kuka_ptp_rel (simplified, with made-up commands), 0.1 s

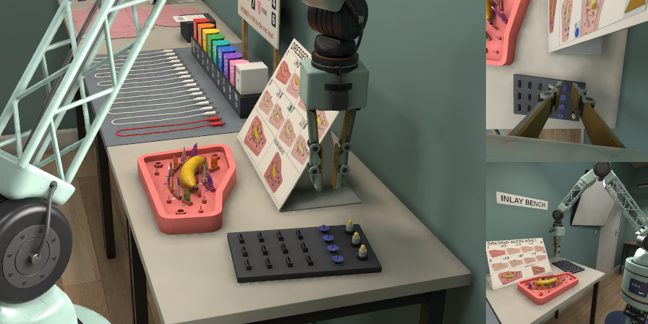R joints 59 35 107 1 38 -51, 418 -625 928, 1 1 -100, -15 -99 -1, 26. Torso joints 76. Base. Camera -959 -50 1653, 87 -25 -42, -28 -96 0

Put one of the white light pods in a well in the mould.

PTP_REL {A1 0.99, A2 1.07, A3 -0.30, A4 -0.05, A5 -0.73, A6 -1.26}
